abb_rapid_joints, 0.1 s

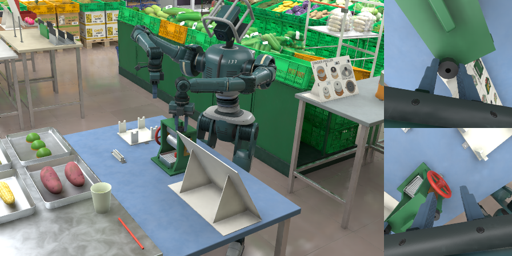R joints 133 46 -124 107 -63 82 108, 426 -222 1162, 0 0 -100, -84 -54 0, 40. L joints 94 4 -91 56 -86 92 -110, 558 3 1080, 0 0 -100, -29 96 0, 30. Torso joints 481. Base. Camera 2138 851 1861, -82 -41 -40, -46 89 3
T_ROB_R: MoveAbsJ [133.1,46.3,-123.8,107.5,-62.8,82.1,108.1], vmax, fine, tool0;
T_ROB_R: g_MoveTo 40.1;
T_ROB_L: MoveAbsJ [94.2,3.7,-91.1,56.1,-85.9,91.5,-110.5], vmax, fine, tool0;
T_ROB_L: g_MoveTo 30.1;
Set_torso [480.7];
Set_base [0.0,0.0,0.0];

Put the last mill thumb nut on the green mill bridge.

T_ROB_L: MoveAbsJ [93.8,4.0,-90.7,56.6,-86.5,91.8,-137.8], vmax, fine, tool0;
T_ROB_L: g_MoveTo 0.0;
